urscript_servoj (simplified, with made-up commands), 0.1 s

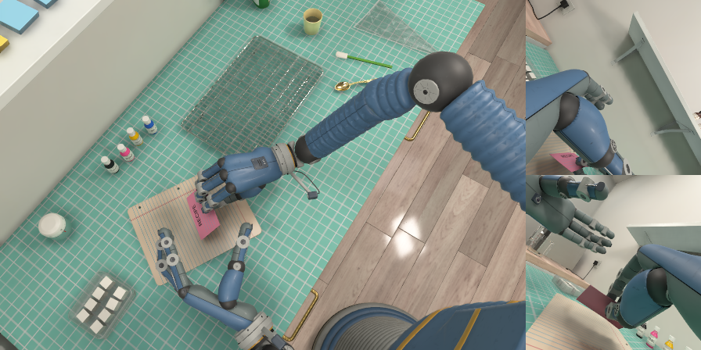R joints 105 17 17 85 -76 64 12, 796 -49 1041, 43 67 -61, 33 51 80, 0, tips 27 64 197, 37 88 199, 7 87 199, -22 83 193. L joints 99 27 43 122 -26 91 42, 706 40 1202, 63 -77 11, -77 -64 -4, 154, tips 26 17 196, 37 -167 199, 7 -168 200, -22 -169 194. Torso joints 384. Camera 454 110 2073, 25 -28 -93, -81 -58 -4
right: servoj([1.8258, 0.3045, 0.2980, 1.4853, -1.3292, 1.1232, 0.2152])
right: rq_move(255)
right: set_thumb([0.027, 0.064, 0.197])
right: set_index([0.037, 0.088, 0.199])
right: set_middle([0.007, 0.087, 0.199])
right: set_ring([-0.022, 0.083, 0.193])
left: servoj([1.7361, 0.4671, 0.7482, 2.1360, -0.4563, 1.5842, 0.7414])
left: rq_move(0)
left: set_thumb([0.026, 0.017, 0.196])
left: set_index([0.037, -0.167, 0.199])
left: set_middle([0.007, -0.168, 0.200])
left: set_ring([-0.022, -0.169, 0.194])
set_torso([0.384])

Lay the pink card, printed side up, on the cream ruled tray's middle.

right: servoj([1.7833, 0.2022, 0.3051, 1.3167, -1.3776, 1.0774, 0.3562])
right: set_thumb([0.027, 0.071, 0.195])
right: set_index([0.037, 0.083, 0.197])
right: set_middle([0.007, 0.084, 0.197])
right: set_ring([-0.022, 0.083, 0.192])
left: servoj([1.7363, 0.4677, 0.7470, 2.1363, -0.4598, 1.5836, 0.7427])
